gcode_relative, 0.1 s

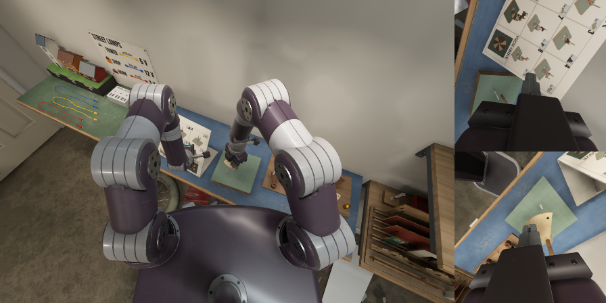R 402 -27 211, -4 5 -100, 82 57 0, 4. L 455 169 225, 64 -3 -77, 77 -4 64, 0. Base. Camera 10 2 1004, 50 0 -87, 1 -100 0

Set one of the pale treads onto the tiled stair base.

T1 G91 G1 X0.2 Y-0.2 Z-11.0 A0.0 B0.0 C0.0 S0.0
T2 G91 G1 X0.0 Y0.0 Z0.0 A0.0 B0.0 C0.0 S0.1
